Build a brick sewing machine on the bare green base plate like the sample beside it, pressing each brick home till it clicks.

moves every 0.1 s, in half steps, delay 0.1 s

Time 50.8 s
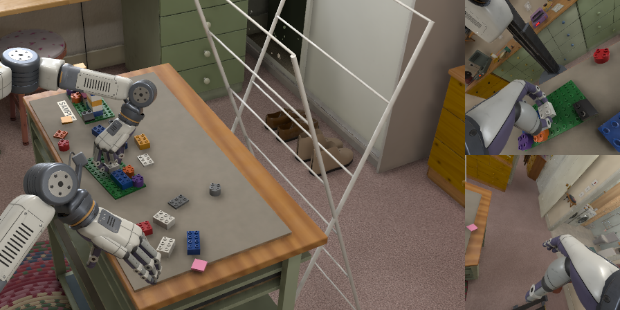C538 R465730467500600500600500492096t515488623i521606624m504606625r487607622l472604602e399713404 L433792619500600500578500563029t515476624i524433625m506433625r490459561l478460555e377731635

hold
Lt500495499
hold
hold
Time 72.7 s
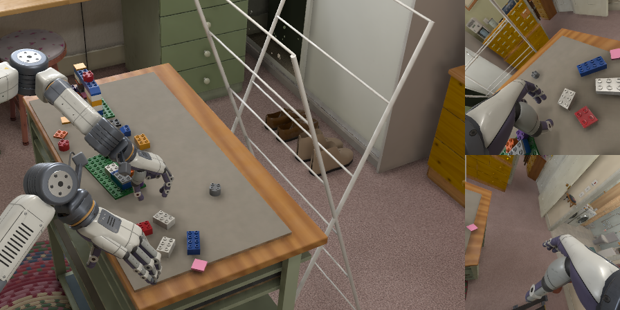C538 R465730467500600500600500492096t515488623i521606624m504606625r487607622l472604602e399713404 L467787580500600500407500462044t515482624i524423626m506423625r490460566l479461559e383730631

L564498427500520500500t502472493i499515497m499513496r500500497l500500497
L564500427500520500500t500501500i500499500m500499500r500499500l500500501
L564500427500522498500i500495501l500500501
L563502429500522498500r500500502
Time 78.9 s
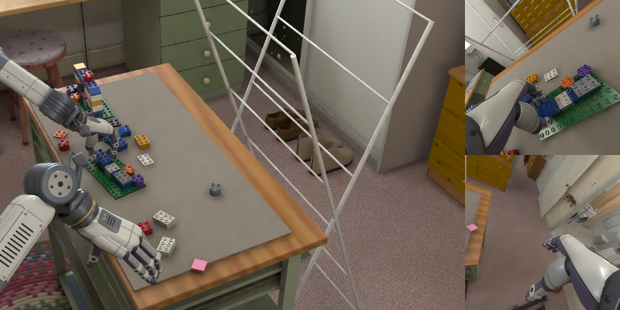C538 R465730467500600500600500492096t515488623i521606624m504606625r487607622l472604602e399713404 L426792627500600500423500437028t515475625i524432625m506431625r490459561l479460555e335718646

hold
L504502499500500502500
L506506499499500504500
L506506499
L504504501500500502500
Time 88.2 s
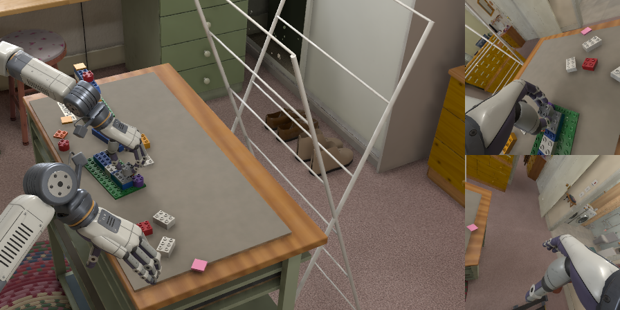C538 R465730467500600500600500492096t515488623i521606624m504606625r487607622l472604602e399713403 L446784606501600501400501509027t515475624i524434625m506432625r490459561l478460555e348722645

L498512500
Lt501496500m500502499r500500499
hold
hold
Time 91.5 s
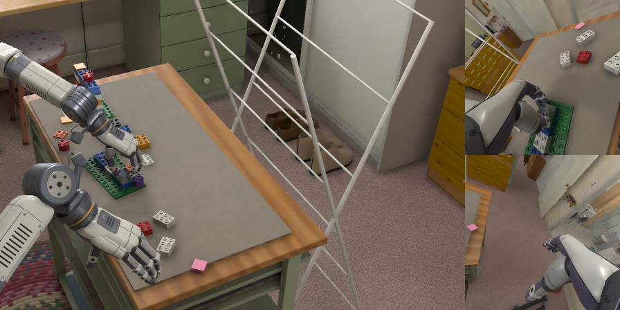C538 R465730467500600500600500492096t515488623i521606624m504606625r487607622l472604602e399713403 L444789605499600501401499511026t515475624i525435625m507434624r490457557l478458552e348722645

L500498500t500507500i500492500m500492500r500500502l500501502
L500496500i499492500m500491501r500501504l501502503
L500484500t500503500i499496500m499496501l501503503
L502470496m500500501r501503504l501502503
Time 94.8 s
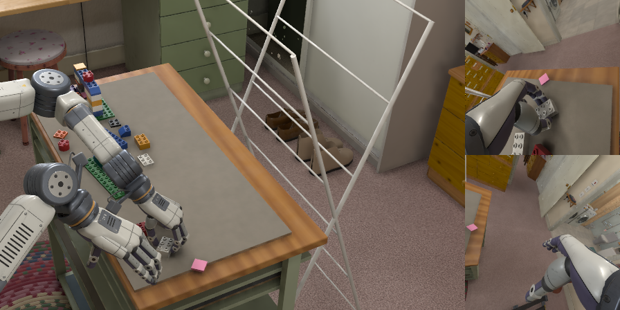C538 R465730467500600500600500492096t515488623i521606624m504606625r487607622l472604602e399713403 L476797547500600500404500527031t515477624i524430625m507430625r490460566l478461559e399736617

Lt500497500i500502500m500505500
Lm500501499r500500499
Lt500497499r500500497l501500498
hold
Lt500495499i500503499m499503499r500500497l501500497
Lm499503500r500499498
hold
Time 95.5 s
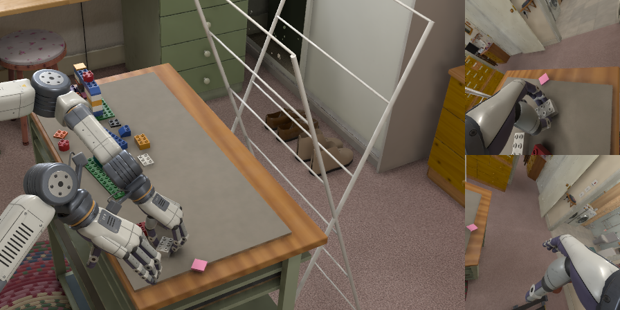C538 R465730467500600500600500492096t515488623i521606624m504606625r487607622l472604602e399713403 L476797547500600500404500527028t515476624i524432625m506432625r490460563l479461557e399736617

Lr500499498l500499499
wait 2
L500486502
L497470506500498500500
L487452525500492500500
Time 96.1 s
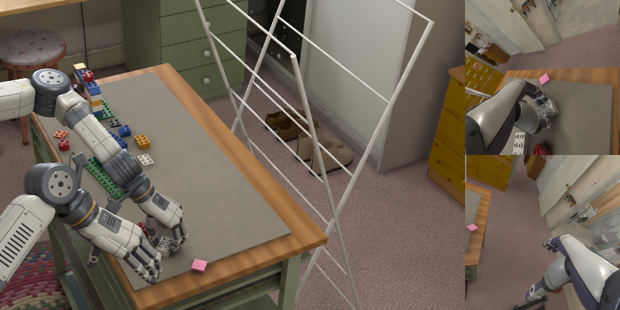C538 R465730467500600500600500492096t515488623i521606624m504606625r487607622l472604602e399713403 L476796548500600500404500527028t515476624i524432625m506432625r490459561l479460555e399736617

L470446547500484500500
L454456573500476500500e449470556
L447470588500472500500
L444480596500470500500
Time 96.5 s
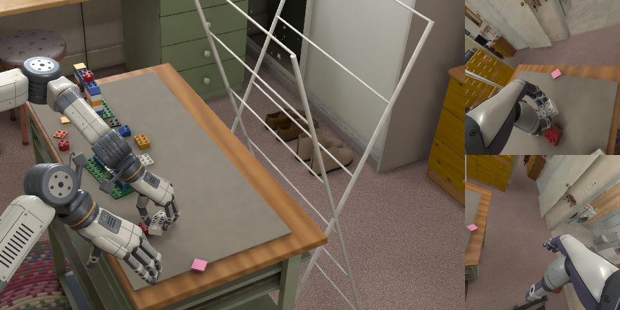C538 R465730467500600500600500492096t515488623i521606624m504606625r487607622l472604602e399713403 L468786560500600500401500512028t515476624i524432625m506432625r490459561l479460555e389730627

L441482597500468500500
L440484595500468502500
L442484595500468502500
L442482595500468502500
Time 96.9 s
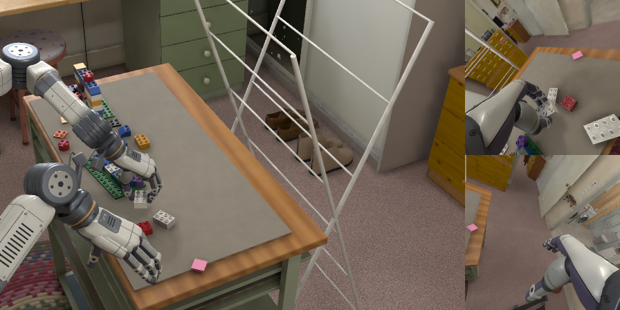C538 R465730467500600500600500492096t515488623i521606624m504606625r487607622l472604602e399713403 L458783577500600500400500492028t515476624i524432625m506432625r490459561l479460555e377728635

L441482597500468500500
L442482595500470500500
L441482597502470502500
L442482595502468502500
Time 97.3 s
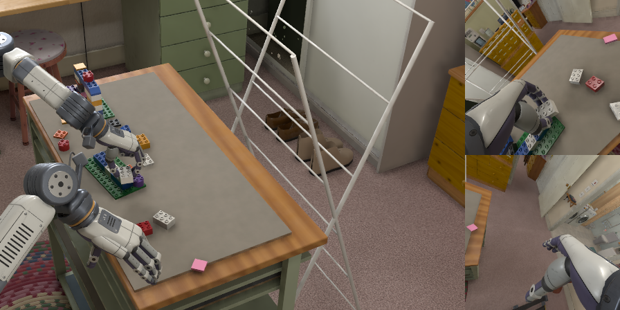C538 R465730467500600500600500492096t515488623i521606624m504606625r487607622l472604602e399713403 L446779597501600500404501471028t515476624i524432625m506432625r490459561l479460555e360724643

L442484595500468500500
L442484595500468500500
L442488595500468500500
L447510586500472502500
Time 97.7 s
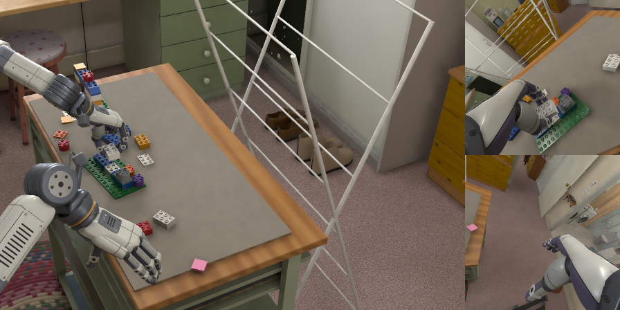C538 R465730467500600500600500492096t515488623i521606624m504606625r487607622l472604602e399713403 L434776616500600500413500451028t515476624i524432625m506432625r490459561l479460555e342720646

L454534575500476502500e443494501
L472552547500484500500
L487558525
L495548507
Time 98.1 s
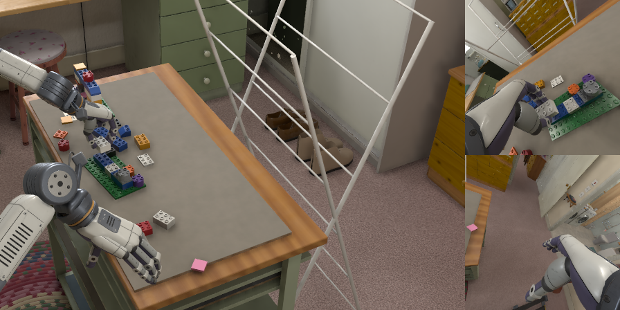C538 R465730467500600500600500492096t515488623i521606624m504606625r487607622l472604602e399713403 L426782629500600500421500438028t515476624i524432625m506432625r490459561l479460555e331718646

L500530500
L500514498
hold
hold
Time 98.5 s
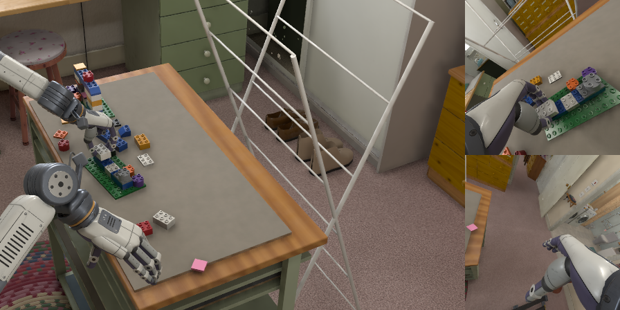C538 R465730467500600500600500492096t515488623i521606624m504606625r487607622l472604602e399713403 L425788629500600500421500438028t515476624i524432625m506432625r490459561l479460555e331717646

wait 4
L502502500504500502500
L502506500505500505500
L502508500
hold
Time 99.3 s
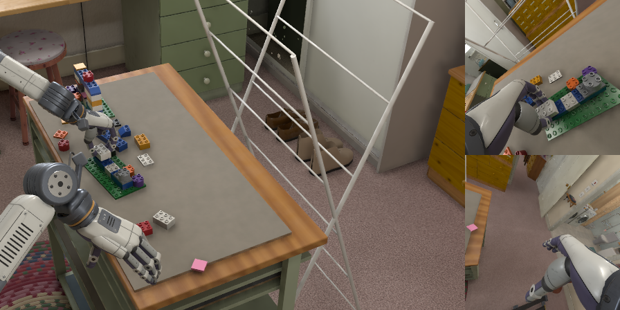C538 R465730467500600500600500492096t515488623i521606624m504606625r487607622l472604602e399713403 L426789629499600502421500438028t515476624i524432625m506432625r490459561l479460555e333718646

L500506500
L500506500
hold
L500504500
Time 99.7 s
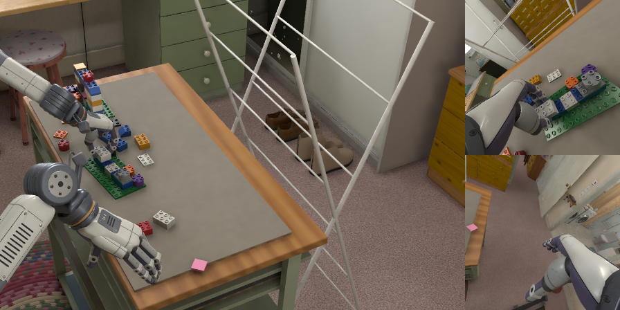C538 R465730467500600500600500492096t515488623i521606624m504606625r487607622l472604602e399713403 L426790629498600502421500438028t515476624i524432625m506432625r490459561l479460555e334718646

hold
hold
Lt502496500i499502500
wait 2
L500506500t502485496i499507498m500507497
L500510500t503471490i499515496m500514494l500500499
L500516500t505458481i498522493m499520491r500500498l500500498
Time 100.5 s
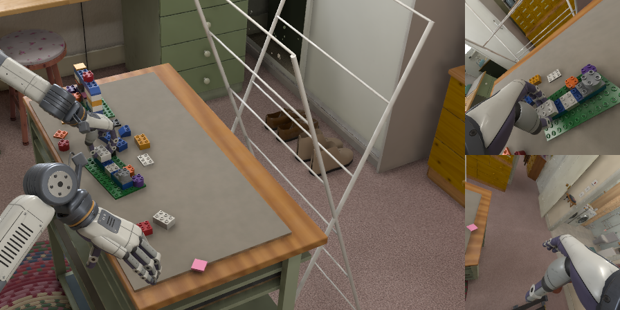C538 R465730467500600500600500492096t515488623i521606624m504606625r487607622l472604602e399713403 L426790629498600502421500438028t515475624i523433625m506433625r490459561l479460555e334718646

L500522500t505458480i498522492m499520491r500500497
L500526500i497522492m499521491l500499498
L500528502r500499498l500499498
hold
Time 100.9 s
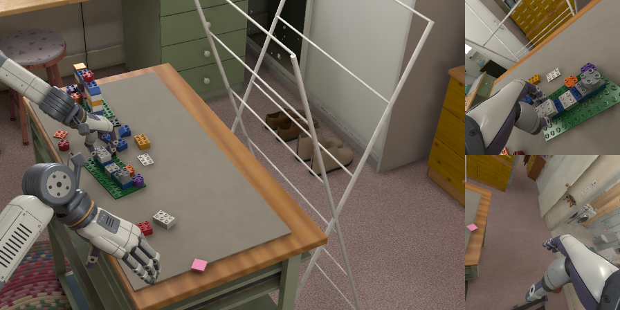C538 R465730467500600500600500492096t515488623i521606624m504606625r487607622l472604602e399713403 L426791629499600503421501438025t515474624i524434625m506434624r490459558l478459553e334718646

hold
Lr499499499l500499499
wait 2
L500514502t502477493i499511497m500511496
L500506502t500501500i500501500m500501500r501500500l500501500
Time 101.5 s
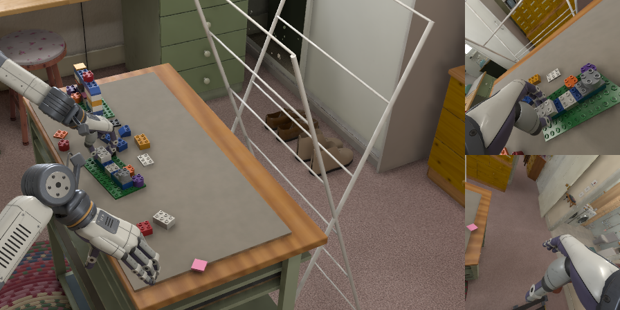C538 R465730466500600500600500492096t515488623i521606624m504606625r487607622l472604602e399713403 L426791629499600503421501438025t515474624i524434625m506434624r490457556l478458551e334718646

L500500500t500502500i500498500m500498500
L500498500t500503500i500496500m500496500
Lt500506500i500492500m500492500r500501502l501500501
L500496500i500493500m500493500r500502504l501503503
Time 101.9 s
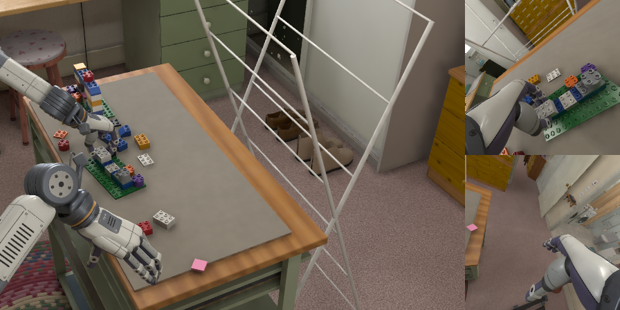C538 R466731467500600500600500492096t515488623i521606624m504606625r487607622l472604602e399713403 L426791629498600502421500438031t515477624i524432625m506431625r491457556l478459551e334718646

L500492500t500503500i500497500m500497500l501502505
L500484500r500503504l500501503
L500476500t500499500r499501505l500500502
L500472500l500500502
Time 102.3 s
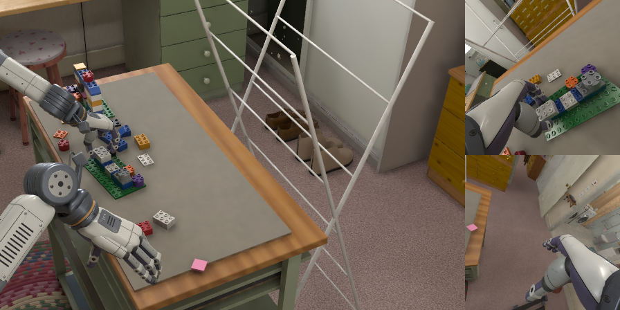C538 R465730467500600500600500492096t515488623i521606624m504606625r487607622l472604602e399713403 L426789629498600502421500438041t515482624i524426625m506426625r491460561l478461555e333718646

L500476500r500499503
L500484500
Lr500500501l501500502
Lr500500501
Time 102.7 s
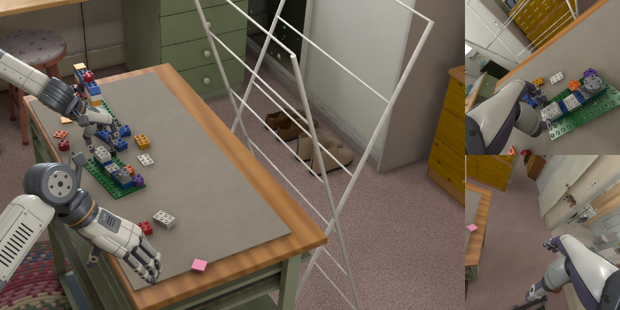C538 R465730467500600500600500492096t515488623i521606624m504606625r487607622l472604602e399713403 L426785629498600502421500438040t515481624i524426625m506426625r490460565l478461557e332717646

hold
Ll500500501
hold
Lt500501501i500498501
Lt500507502i498490502m499511495
Lt500518501i496479501m499524480
Lt500526499i493475498m500529460
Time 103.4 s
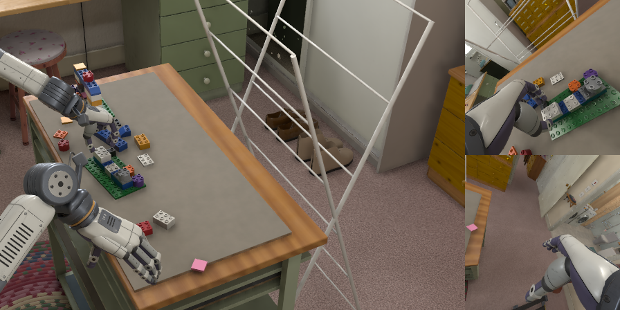C538 R465730467500600500600500492096t515488623i521606624m504606625r487607622l472604602e399713403 L426784629498600502421500438042t515483625i523423626m506429624r490460566l479461559e332717646

Lt500524497i494479496m501519460
Li495488497m501506475
Lm501501491
Li499499500m500500495
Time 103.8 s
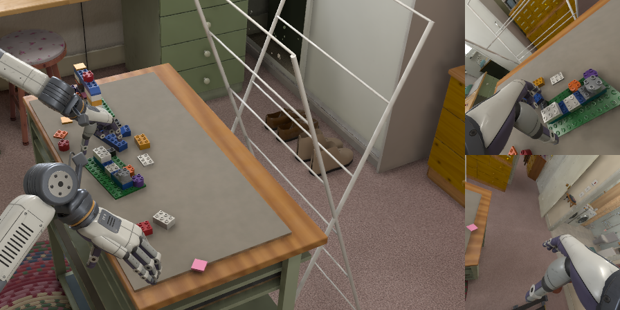C538 R465730467500600500600500492096t515488623i521606624m504606625r487607622l472604602e399713403 L426784629498600502421500438070t515511623i516394624m506457579r490460566l479461559e332717646

hold
Lm500499497
hold
Lt500498501i500501501
L496500503500502500500t500484501i500512502
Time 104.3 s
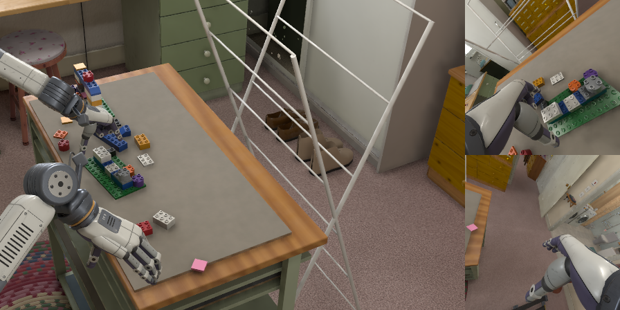C538 R465730467500600500600500492096t515488623i521606624m504606625r487607622l472604602e399713403 L426784629498600502421500438072t515512623i515394624m506456574r490460566l479461559e332717646

L491502509500506500500t500483499
L479506520500514500500i500515496
L466508530500524500500t501492493i500512491
L457508539500530498500t501489486i501513483
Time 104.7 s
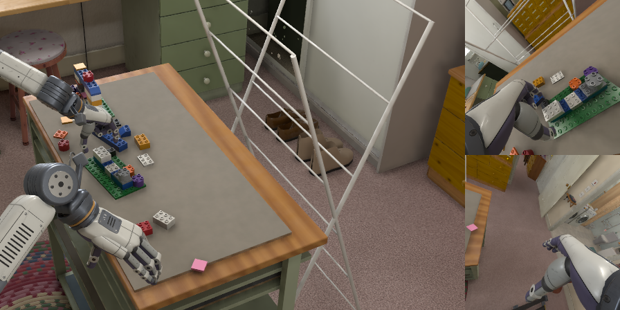C538 R465730467500600500600500492096t515488623i521606624m504606625r487607622l472604602e399713403 L423785632498600503417500444046t515495622i515411623m506456574r490460566l479461559e326715645

L452510542498534498500t501490485i501511486e425480484
L452510542498534500500t500494494i500502498e432480483
L454510543498534500500t500491496i501508497m500500498r500500498l500500499
L454510543498534500500t500498498i500502498m500501500r499500500l501500500
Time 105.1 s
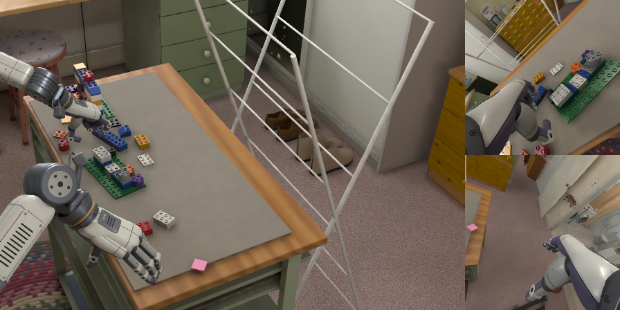C538 R465730467500600500600500492096t515488623i521606624m504606625r487607622l472604602e399713403 L415787639499600502408500461030t516484609i516423609m506456574r490460566l479461559e315712643

L454512543500534500500t500496499i500505498m500500499r500500499l500500499
L454510543500534500500t500502498i500498499m500500501r500500501l500500501e471476486
L454510545500534500500t500501499e473492489
L454508547498534500500e469516490
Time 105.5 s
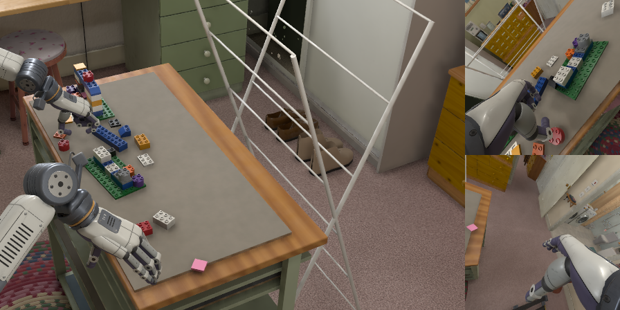C538 R465730467500600500600500492096t515488623i521606624m504606625r487607622l472604602e399713403 L404789648499600502401500487024t516480607i516426608m506456574r490460566l479461559e306706639

L454510543498534500500
L455510541500534500500
L457510539500534500500
L461514535498532500500
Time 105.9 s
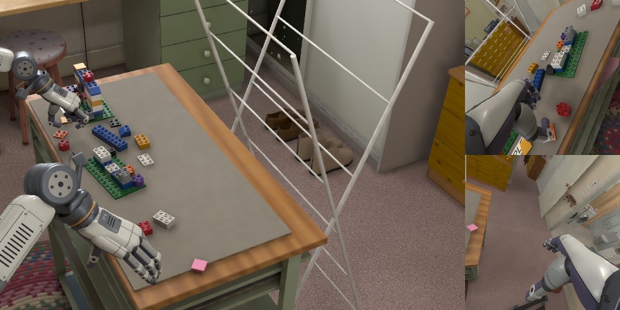C538 R465730467500600500600500492096t515488623i521606624m504606625r487607622l472604602e399713403 L396791656500600501400500506026t516481606i516425607m506456574r490460566l479461560e300712638

L468518528498526500500
L477520519500518500500
L489520511
L496516503
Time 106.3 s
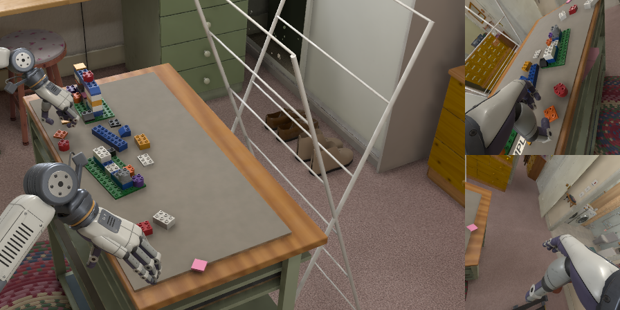C538 R465730467500600500600500492096t515488623i521606624m504606625r487607622l472604602e399713403 L390794662501600500403501524026t516481606i516425607m506456574r490460566l479461560e298719637

hold
hold
hold
hold
L500508500
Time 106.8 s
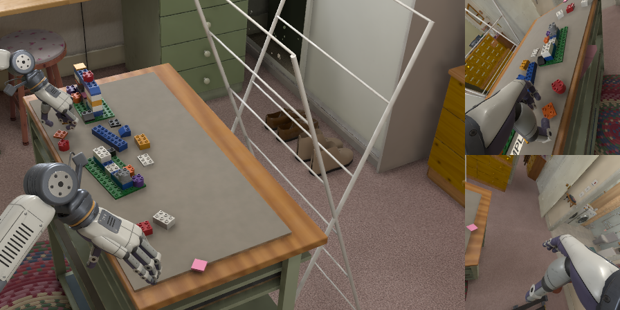C538 R465730467500600500600500492096t515488623i521606624m504606625r487607622l472604602e399713403 L389796663500600500403500525026t516481606i516425607m506456574r490460566l479461560e298720637

L500516500
L500526500
L502530502
L500528502
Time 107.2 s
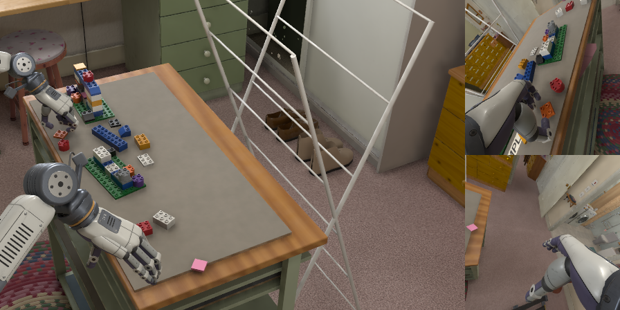C538 R465730467500600500600500492096t515488623i521606624m504606625r487607622l472604602e399713403 L389800662500600500403500525026t516481606i516425607m506456574r490460566l479461560e299722638

L500518500t501495500i500505500
L500510498
L500506500
L500504500i500505500
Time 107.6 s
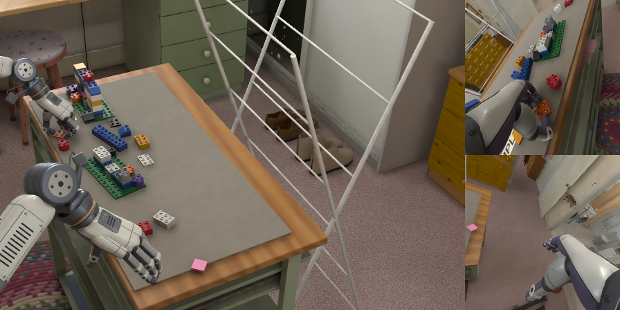C538 R465730467500600500600500492096t515488623i521606624m504606625r487607622l472604602e399713403 L389803663500600500403500525020t517478606i517429607m506456574r490460566l479461560e300723638

hold
Lt500498500i500505500
Lt500497500i500500501
Lt500499500i500501500m500500499r500500499l500500499
Li500502499m500500497r500500497l501500498
Lt500499499i500503499l501500497
Lm500500497r500500497
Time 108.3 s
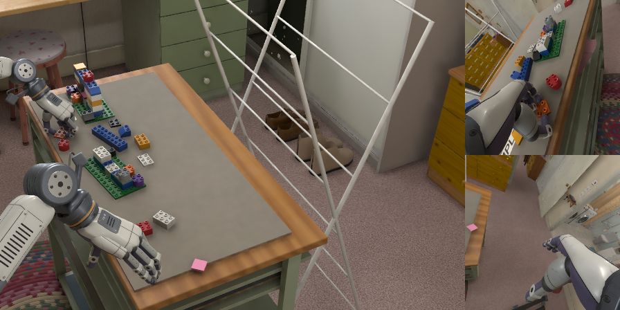C538 R465730467500600500600500492096t515488623i521606624m504606625r487607622l472604602e399713403 L389803663500600500403500525016t517476607i517432607m506456572r490460564l479461558e300723638

Lm500500497l500499498
Lr500499498l500499498
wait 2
L500488500
L502472498
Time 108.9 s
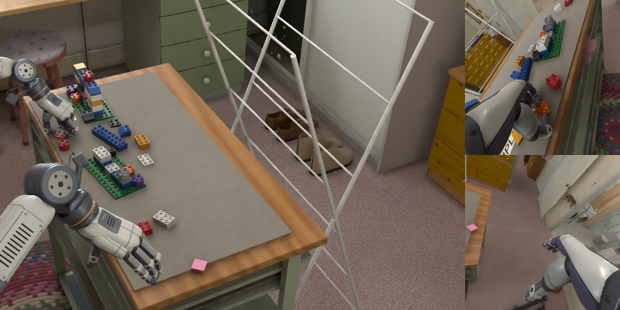C538 R465730467500600500600500492096t515488623i521606624m504606625r487607622l472604602e399713403 L389803663500600500403500525016t517475606i517433607m506456569r490459561l479460555e300722638

L514446486500504500500
L528430469500510500500
L549440448500518500500
L567464430500524500500
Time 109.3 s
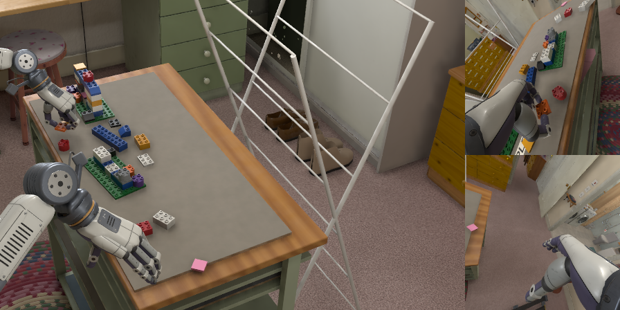C538 R465730467500600500600500492096t515488623i521606624m504606625r487607622l472604602e399713403 L394791657500600500405500531016t517475606i517433607m506456569r490459561l479460555e300718638

L581480420500526500500
L581488418500526500500
L581488418500526500500
L579488419500526500500
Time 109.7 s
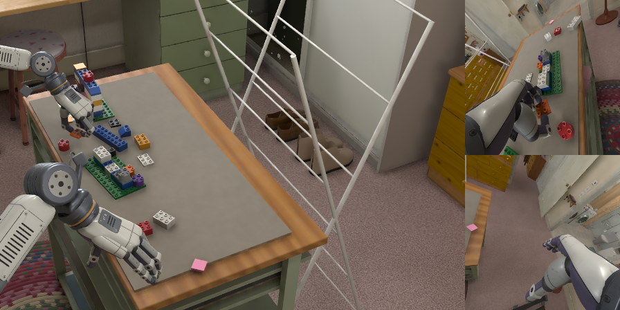C538 R465730467500600500600500492096t515488623i521606624m504606625r487607622l472604602e399713403 L408788643500600501411500546016t517475606i517433607m506456569r490459561l479460555e309718642

L579488417498528500500
L579488415498528500500
L579488417500526500500
L579488417500526500500
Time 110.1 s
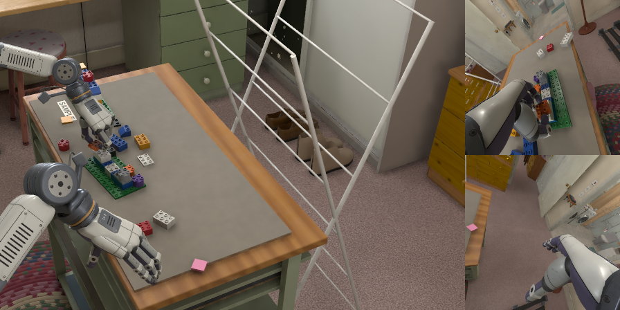C538 R465730467500600500600500492096t515488623i521606624m504606625r487607622l472604602e399713403 L427786624500600500423500564016t517475606i517433607m506456569r490459561l479460555e331719646

L577488421500524498500
L572490424500524498500
L560496439500520500500
L546504451500516500500
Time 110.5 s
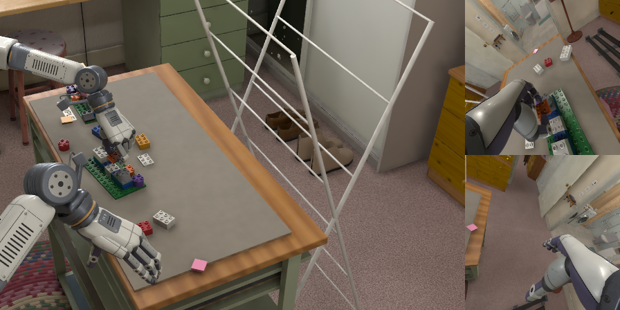C538 R465730467500600500600500492096t515488623i521606624m504606625r487607622l472604602e399713403 L440784611500600500433500574016t517475606i517433607m506456569r490459561l479460555e344721646

L526512473
L509516489500504500500
L502512500
hold
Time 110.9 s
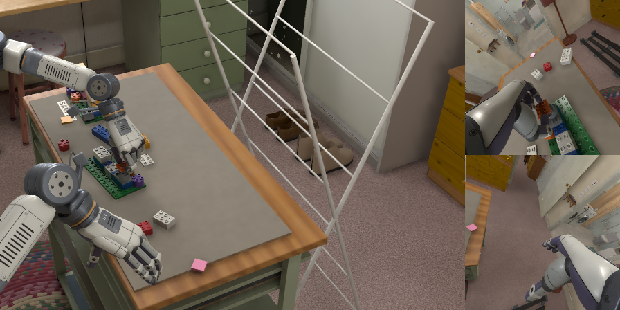C538 R465730467500600500600500492096t515488623i521606624m504606625r487607622l472604602e399713403 L444786606500600500438500578016t517475606i517433607m506456569r490459561l479460555e354722644

hold
hold
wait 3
L498508498496500499500
L498516498492500499500
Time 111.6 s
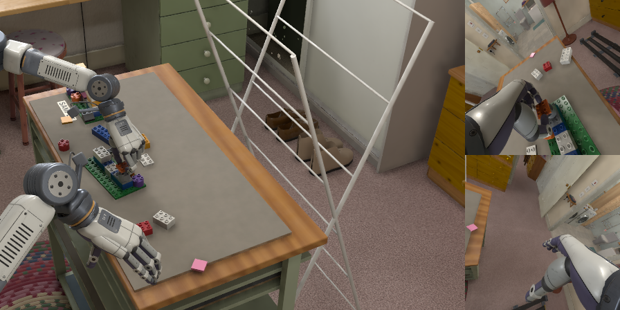C538 R465730467500600500600500492096t515488623i521606624m504606625r487607622l472604602e399713403 L444786606500600500438500578016t517475606i517433607m506456569r490459561l479460555e354722644

L500516500492500499500
L500508500
L500504500
L500506500
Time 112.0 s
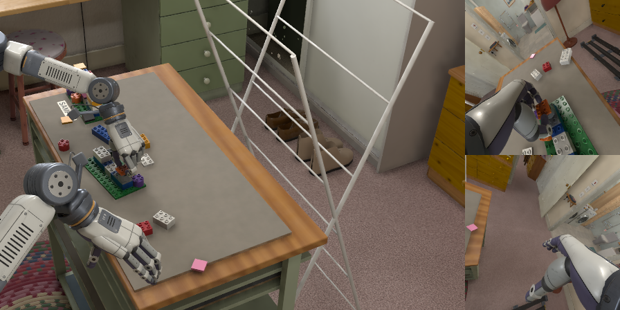C538 R465730467500600500600500492096t515488623i521606624m504606625r487607622l472604602e399713403 L444789606500600496438503578016t517475606i517433607m506456569r490459561l479460555e354723644

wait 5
L500500500i500502500
L500498500t501500500i500501500
Lt500502500i500498500
L500496500t500504501i500496500
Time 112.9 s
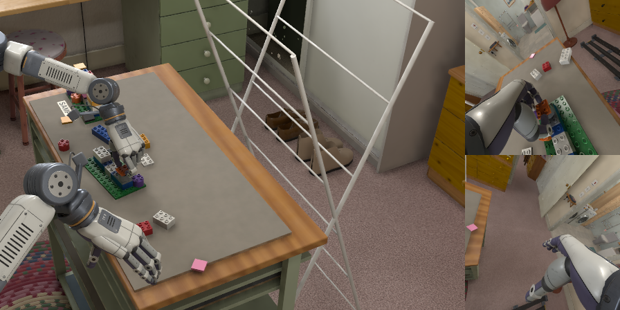C538 R465730467500600500600500492096t515488623i521606624m504606625r487607622l472604602e399713403 L444789606500600496438503578016t517476606i517432608m506456569r490459561l479460555e354723644

L500490500502500500500t499503500
L500484500504498501500t500494500i500505500m500500505r500501505l500501504
L500486502506500501500t501488500i501509500
L502494502506500499500t500496499i500502499
